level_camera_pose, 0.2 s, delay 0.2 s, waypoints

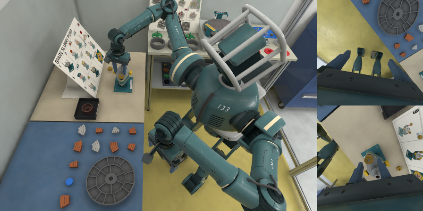R -154 723 786, 0 100 0, -97 0 26, 41. L 61 642 272, 0 100 0, -61 0 79, 110. Base. Camera 889, 6 79 61, 100 -8 0
R462681447500600500403500526041 L515661318500600500439500579110 B500500500

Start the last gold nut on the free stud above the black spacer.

R458679452500600500401500490041
